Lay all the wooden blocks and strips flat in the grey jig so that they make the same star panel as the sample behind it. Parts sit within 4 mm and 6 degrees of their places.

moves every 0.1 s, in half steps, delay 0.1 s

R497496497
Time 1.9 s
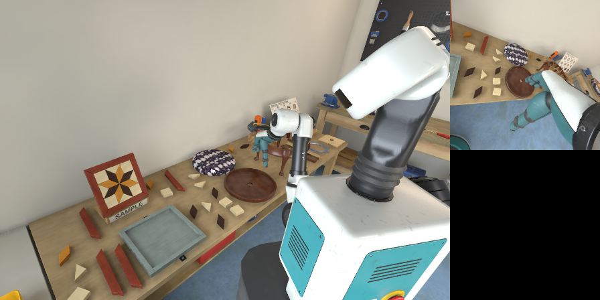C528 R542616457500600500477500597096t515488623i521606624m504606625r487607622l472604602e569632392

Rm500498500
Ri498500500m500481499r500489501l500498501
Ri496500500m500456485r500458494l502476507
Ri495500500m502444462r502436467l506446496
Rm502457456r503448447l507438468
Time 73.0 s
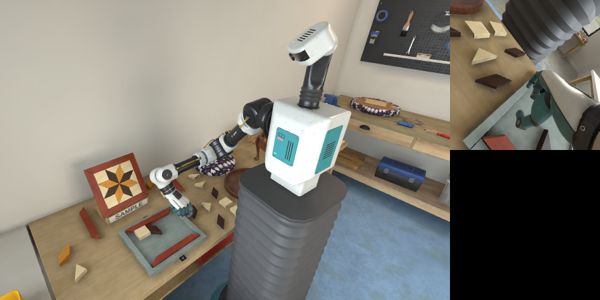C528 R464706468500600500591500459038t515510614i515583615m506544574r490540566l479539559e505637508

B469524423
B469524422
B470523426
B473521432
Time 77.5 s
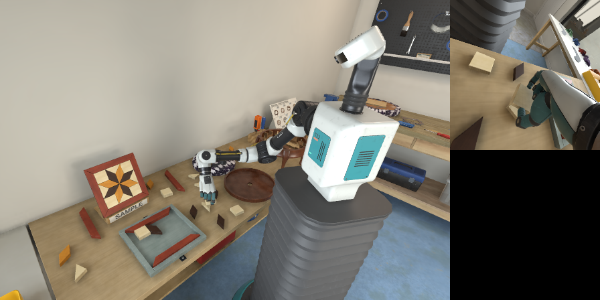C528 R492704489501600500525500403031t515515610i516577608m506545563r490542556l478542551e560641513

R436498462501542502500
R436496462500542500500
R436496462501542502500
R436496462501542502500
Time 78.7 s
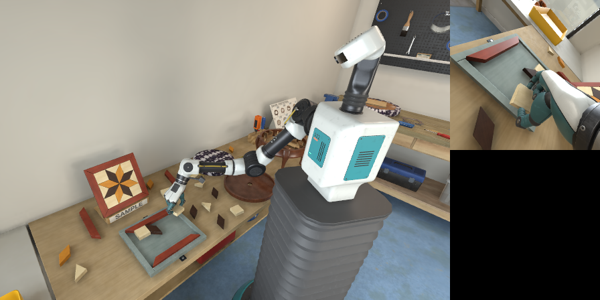C528 R453705468501600500443500418031t515515610i516577608m506545563r490542556l478542551e543644487

R456516472501530502500
R472516482501518502500t501506499i500495499r500501499
R489508492501508502500
R499498498
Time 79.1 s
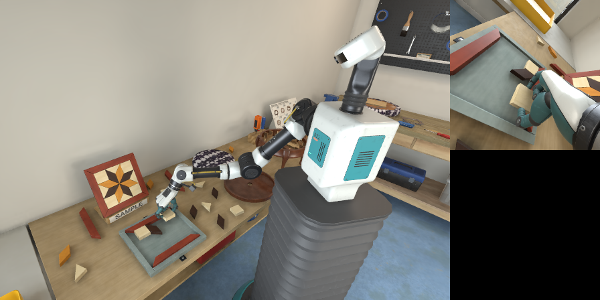C528 R444708463501600500429500429031t515515610i516577608m506545563r490542556l478542551e537641479

hold
hold
hold
hold
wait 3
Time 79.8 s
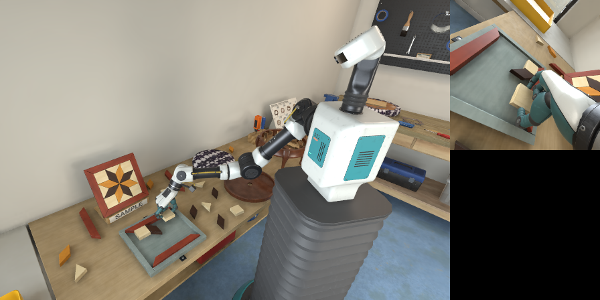C528 R444708463500600500429500430031t516515610i516577608m506545563r490543556l478542551e537641478

R502500499
R501508497
R501514497
R501518497
R500520500
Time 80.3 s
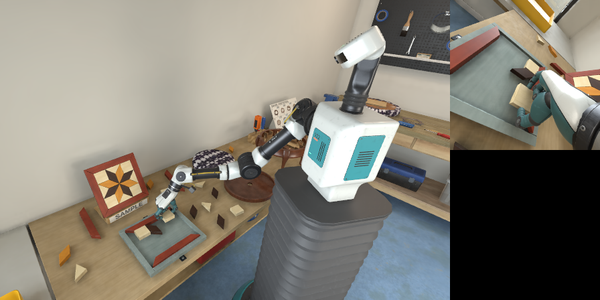C528 R444710463500600500429500430031t516515610i516577608m506545563r490543556l478542551e536640478

R501520502t500505499i500496499
R501512502t500502500i500499500
R503506501500500500500t500499502i500501502
R502498499t499498504i499503505
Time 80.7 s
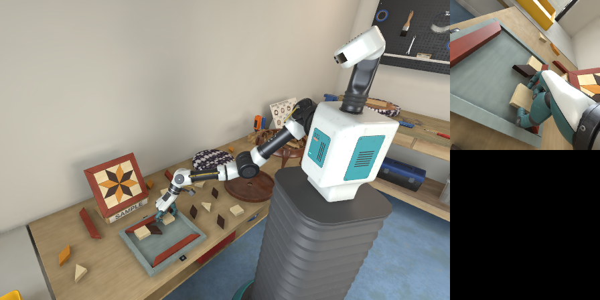C528 R444714464500600500429500430031t516515610i516577609m506545563r490543556l478542551e534639477

Rt499498504
hold
Rt500499501i500501502m500499503r500499502l500499501
Rt500499500i500502502m500499506r500498506l501497503
R501484497t500498500r500499504l500499504
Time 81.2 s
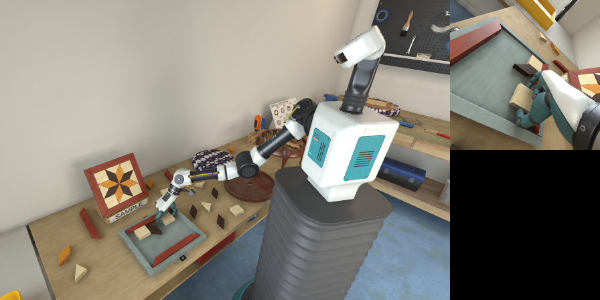C528 R444715464500600500429500430035t515512614i515581614m506544563r490542556l478542551e533639477

R504464498m500500506r500499503l501498504
R510450507t501504493i501496493m500500506r500499506l500499506
R523454520500502500500m500500505
R540466539i501497494
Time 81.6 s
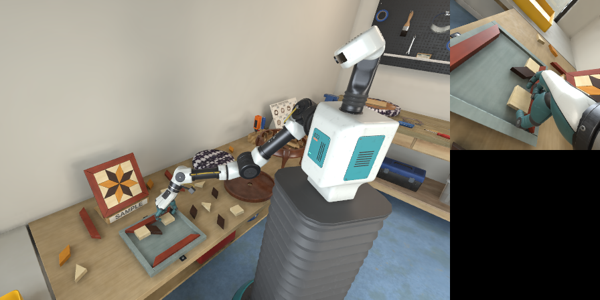C528 R444710464500600500429500430036t515512613i515581614m506543571r490540562l479539556e536641478

R559482556500504500500t501503498i501496498
R574492573500504500500t500501500i500499500
R580498582500506500500t500503499i500497499m500500499r500501499l501500499
R584498584500506500500t500502499m500500501r500501500l501500500
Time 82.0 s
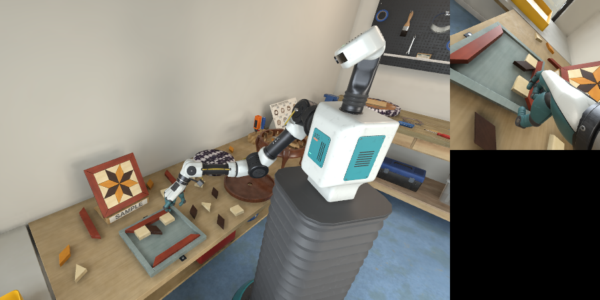C528 R454706474500600500427500431028t516517607i516576608m506544574r490540566l478539559e549646490

R583498583499506498500t500503499i500496499m500500499
R584498584499506498500t500501500i500499500m500500501r500500501
R583498583500506500500t500501500i500499500
R586498584500506500500t501500500i500501500
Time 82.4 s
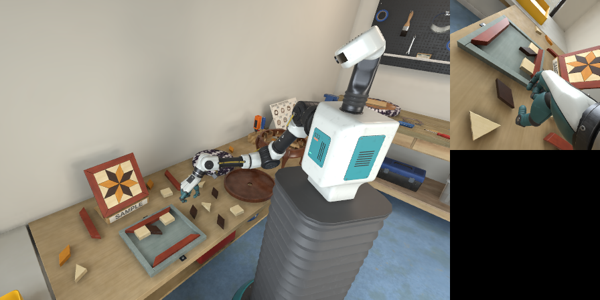C528 R470706491500600500424500434024t516519606i516573607m506544574r490541566l479539559e566644510

R584496584
R582500585499506498500
R582504585499506498500
R575510575499506498500
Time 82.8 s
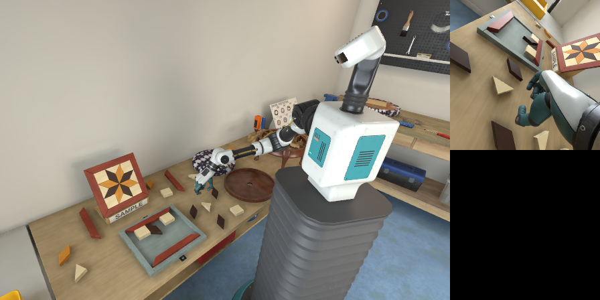C528 R487706508500600500422500437025t517520606i516574607m506544574r490540566l479539559e579630531

R558516559500504500500
R538516538
R516508515
R503500501
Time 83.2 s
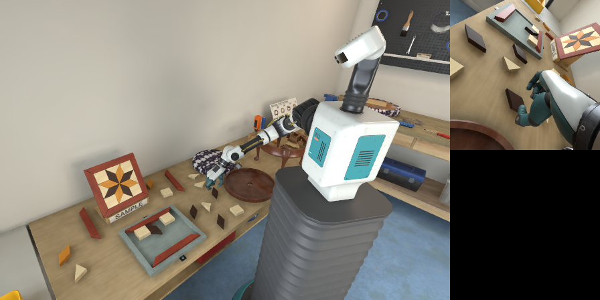C528 R499709520500600500420500440025t517519606i516574607m506544574r490540566l479539559e584616542

hold
hold
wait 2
R500498496
hold
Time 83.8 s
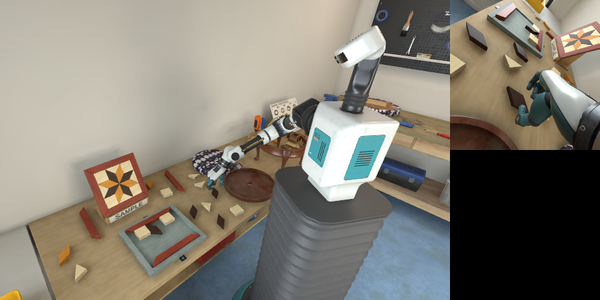C528 R500709521500600500420500440025t517519606i516574607m506544574r490540566l479539559e584616542

hold
hold
R498520496500502500500
R498542496
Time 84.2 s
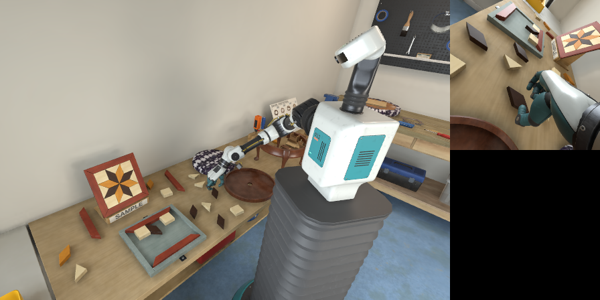C528 R500709521500600500420500440025t517519606i516574607m506544574r490540566l479539559e584617542

R498544496
R499528498t500504500i500495500
R499514498
hold
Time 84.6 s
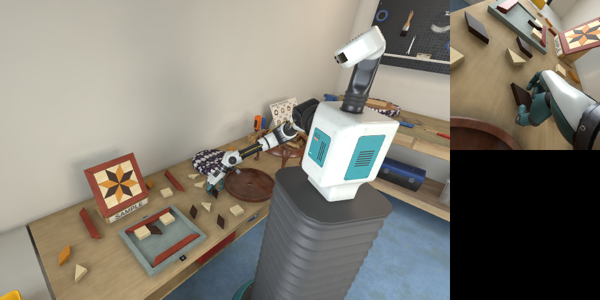C528 R499717521500600500420500440022t517521606i517572607m506544574r490540566l479539559e585625536

Rt500499500i500500501
R501498497t499500500i500498500m500500499r500500499
Rt500502499i501496498m500500497r500500497l500500498
Rt500505499i501494498
Ri501495498m500500497r500500497l501500497
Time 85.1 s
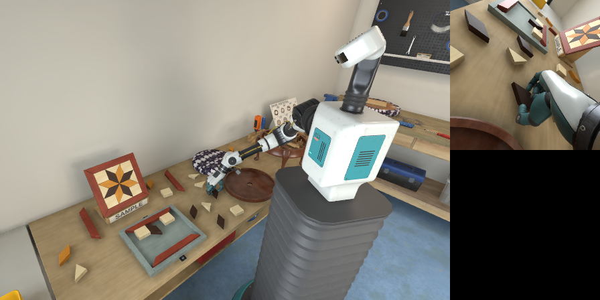C528 R499718521500600500420500440020t516522606i517570608m506544573r490540565l479539559e585626535

R499486498t501506499i501493499m500500497r500500497l501501497
R499466498m500500497
R495448489500502500500i501493498m500500497r500500497l500500498
R486440475500506500500m500500497r500500497l500500498
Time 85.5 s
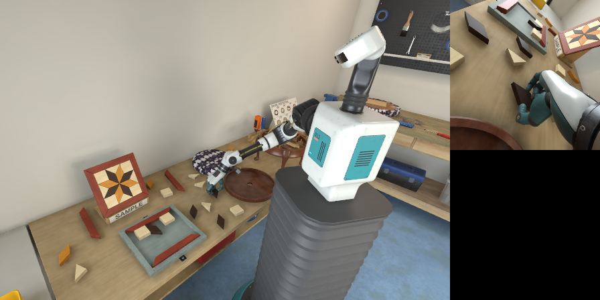C528 R499715521500600500420500441019t517522607i517569608m506544569r490540561l479540555e585624537

R471446456500512500500
R454460435500516500500t500507498m500500497r500501497l500501498
R442476419500520500500
R438488410500524500500m500500497l500501498
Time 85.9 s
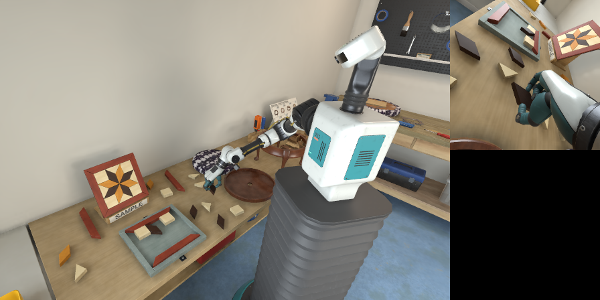C528 R494706514500600500416500446019t517522607i517569608m506544566r490540558l479540553e585623538

R434494407502524499500
R435496409502524499500m500501498r499501499l500501499
R435496409500524500500
R435498409501524502500
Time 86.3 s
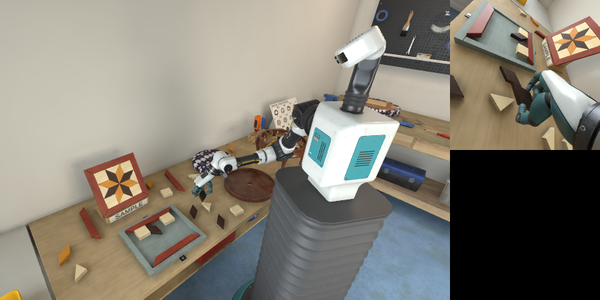C528 R482704496501600500408501460019t517522607i517569608m506544563r490541557l478541551e581643517

R434498407501524502500
R435498409501524502500
R435496409500526500500
R436496411502524499500
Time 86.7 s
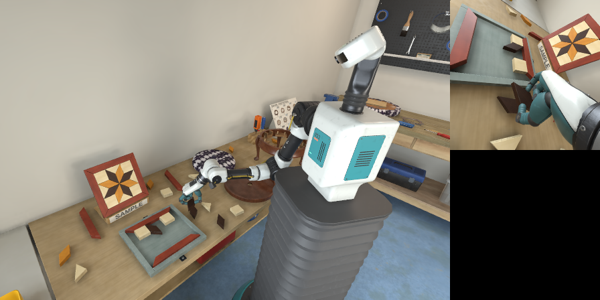C528 R468705479500600499403500476020t517522607i517569608m506545563r490542556l478541551e571653491

R436498411502524499500
R438502410501524502500
R445508420501522502500
R455516433501518502500
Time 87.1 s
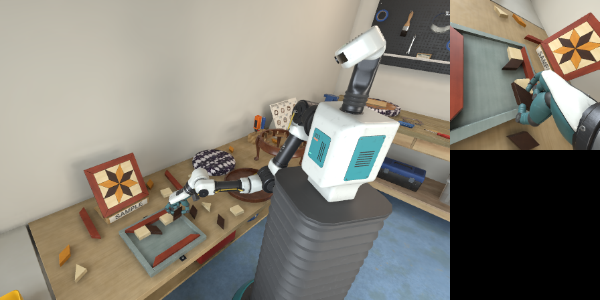C528 R455705461501600500400501492020t517522607i517569608m506545563r490542556l478541551e559652470

R472516458501512502500
R489508481
hold
hold
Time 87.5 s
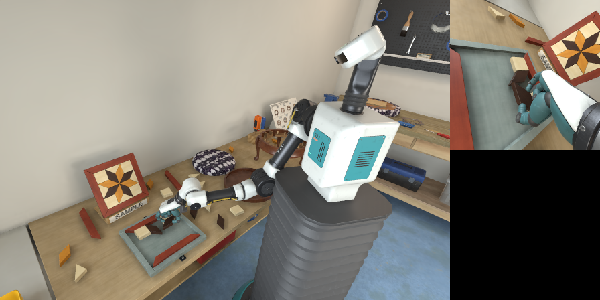C528 R448708452500600500400500502020t517522607i517569608m506545563r490542556l478541551e551649460

hold
hold
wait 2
R504496500
hold
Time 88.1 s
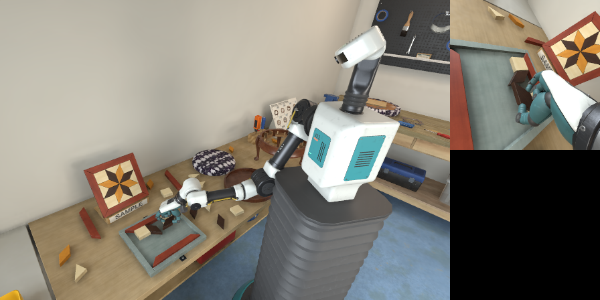C528 R449708452500600500400500502020t517522607i517569608m506545563r490542556l478541551e552649460

hold
hold
R502502499
R502508499
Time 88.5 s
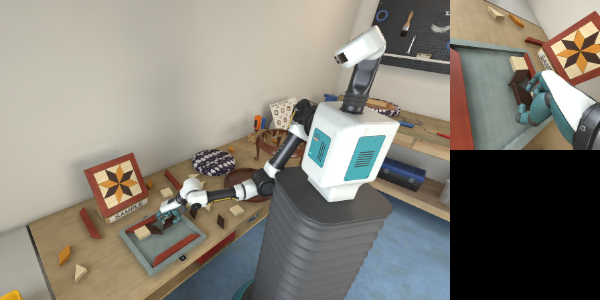C528 R449708452500600500400500502020t517522607i517569608m506545563r490542556l478541551e552649460

R502514499
R502518499
R500520500
R500520500500498500500t500505498i501495498r500501499
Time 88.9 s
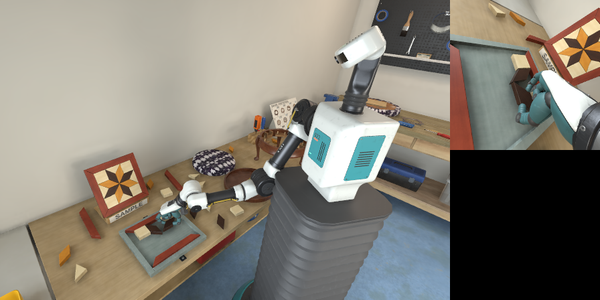C528 R449712452500600500400500502020t517522607i517569608m506545563r490542556l478541551e551649460

R500512500t500502499i500498499r500501500
R500506500t500499500i500501500r500499500
Rt500497500i500503500r500499500
Ri500502500
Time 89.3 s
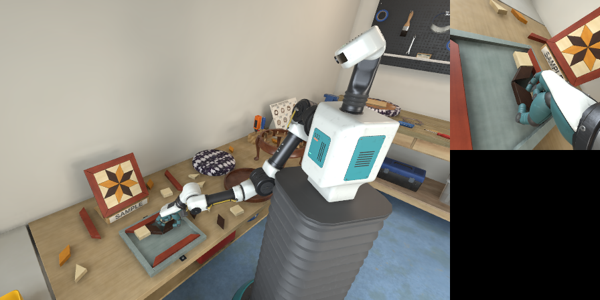C528 R448715453500600500400500501021t517522607i517570608m506545563r490542556l478541551e550649460

hold
Ri500501500m500499502r500500502l500499501
Rt500501500m500499506l500499504
R504484498m500499508r500499506l500499503
R504464498m500499507r500499504l501499505
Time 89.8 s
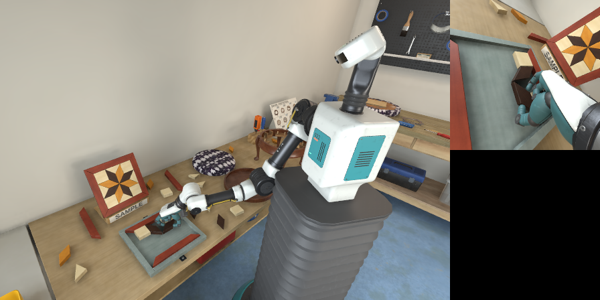C528 R448715453500600500400500501023t517520607i517573608m506544566r490541558l478540553e550648461

R512452501500498500500t498491505i498511507m500500506l500500503
R527454510500494500500t498490507r500500502l500500503
R550468521500490500500r500500502l500500502
R573482532500484500500t499496503r500500502
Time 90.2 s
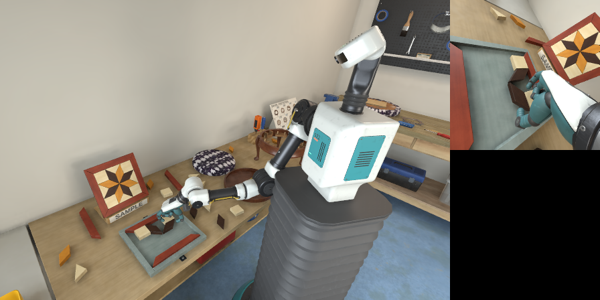C528 R451707454500600500400500498036t516512613i515582615m506543574r490540562l478540557e554650462

R593494538502480499500t499499501r500500502
R602498543500478500500r500500502l501500501
R604498544500478500500r500500502
R605498546499476498500
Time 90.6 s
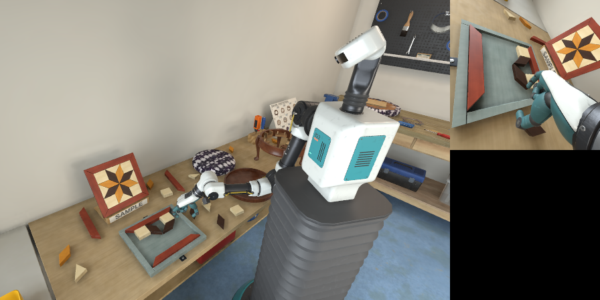C528 R469706462499600500401500485038t515510614i515583615m506543574r490540565l478540559e570655471

R605498546499476498500l500499501
R605498546499478498500
R605500546500478500500
R604498544500478500500
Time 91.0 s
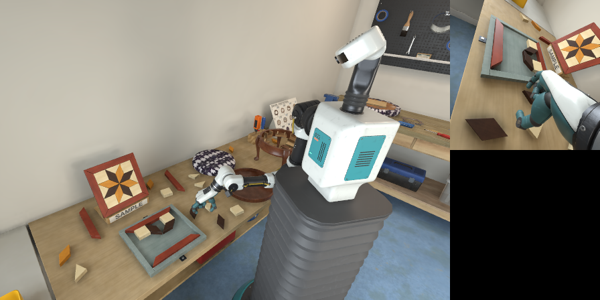C528 R490706471500600500405500470038t514511614i515583615m506543574r490540566l478539560e589655486

R605498546499476498500
R603498545499476498500
R605502546499476498500
R603504545500478500500
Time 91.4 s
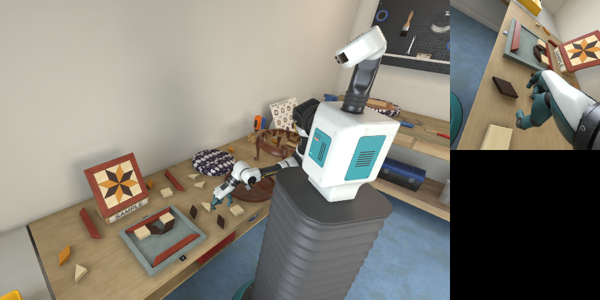C528 R511706480500600500411500455038t514511614i515583615m506543574r490540566l478539560e607645507

R591510539500480500500
R572518530499484498500
R546518518499490498500
R521510508
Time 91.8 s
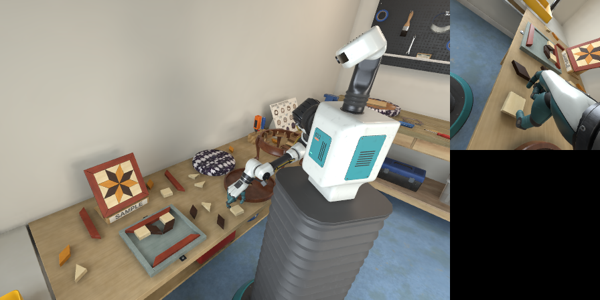C528 R528708487500600500417500444038t514510614i515583615m506543574r490540566l478539560e616630523

R504502500502498499500
hold
hold
R499498498
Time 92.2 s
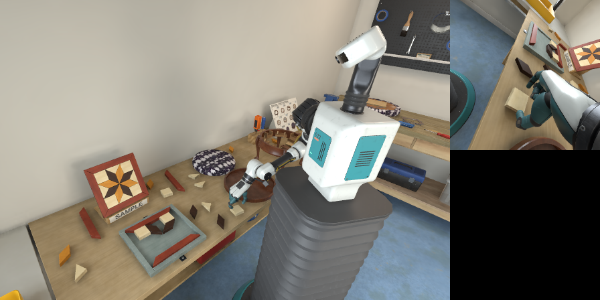C528 R530709488500600500418500443038t514510614i515583615m506543574r490540566l478539560e617628525

hold
hold
R496500497
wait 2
R498498496
hold
R498502496
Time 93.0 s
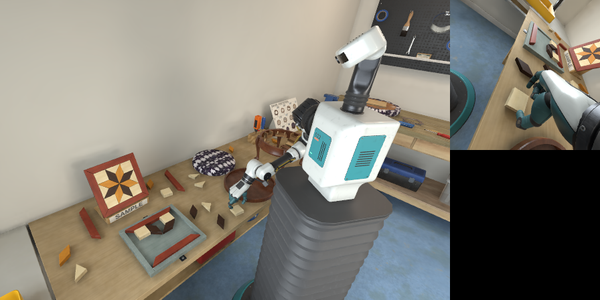C528 R529709488500600500418500443038t514510614i515583615m506543574r490540566l478539560e617628524

R499520498
R497540499500498500500
R497542499
R498530496t501503495i501495492
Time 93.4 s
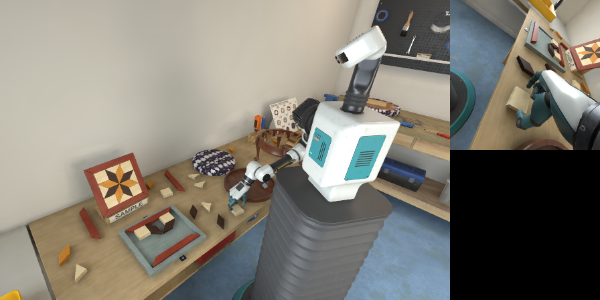C528 R529713488500600500418500443038t514510614i515583615m506543574r490540566l478539560e617631521

R501514497t502510492i501495493
R499504498t501505493i501495494
Rt500500499i500499499
Rt499498503i500496500l501500499
